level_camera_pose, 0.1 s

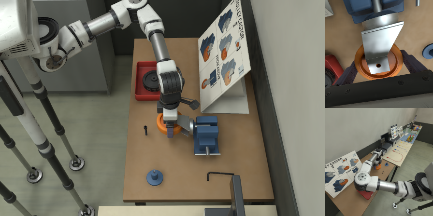R 2 1063 699, -1 100 0, 0 0 -100, 100. Camera 1150, -2 81 58, 100 3 0
R500766425499600500500500400100

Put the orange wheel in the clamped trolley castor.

R501766425499600500500500400085
